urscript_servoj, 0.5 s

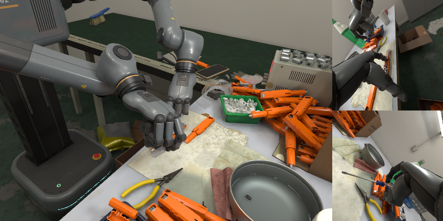R joints 87 41 -102 83 29 -63 88, 761 -113 850, 35 -32 -88, 93 0 37, 1, tips 17 33 107, 25 56 109, 6 45 63, -14 43 57. L joints 84 51 -91 81 119 -37 -34, 665 85 781, 2 -3 -100, -42 91 -4, 73, tips 33 14 121, 30 -110 121, 6 -40 65, -13 -38 59. Torso joints 518. Camera 956 -388 1192, -46 67 -57, 82 58 2
servoj([1.5266, 0.7194, -1.7787, 1.4439, 0.5107, -1.1026, 1.5428]) # right
rq_move(253) # right
set_thumb([0.017, 0.033, 0.107]) # right
set_index([0.025, 0.056, 0.109]) # right
set_middle([0.006, 0.045, 0.063]) # right
set_ring([-0.014, 0.043, 0.057]) # right
servoj([1.4612, 0.8919, -1.5887, 1.4133, 2.0799, -0.6426, -0.5895]) # left
rq_move(61) # left
set_thumb([0.033, 0.014, 0.121]) # left
set_index([0.030, -0.110, 0.121]) # left
set_middle([0.006, -0.040, 0.065]) # left
set_ring([-0.013, -0.038, 0.059]) # left
set_torso([0.518])

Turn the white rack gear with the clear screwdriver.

servoj([1.4980, 0.6271, -1.6768, 1.2801, 0.8099, -1.1500, 1.4842]) # right
rq_move(255) # right
set_thumb([0.019, 0.039, 0.105]) # right
set_index([0.024, 0.050, 0.105]) # right
set_ring([-0.013, 0.043, 0.056]) # right
servoj([1.4602, 0.8914, -1.5884, 1.4127, 2.0804, -0.6427, -0.5902]) # left
rq_move(60) # left
set_thumb([0.033, 0.015, 0.121]) # left
set_middle([0.006, -0.040, 0.064]) # left
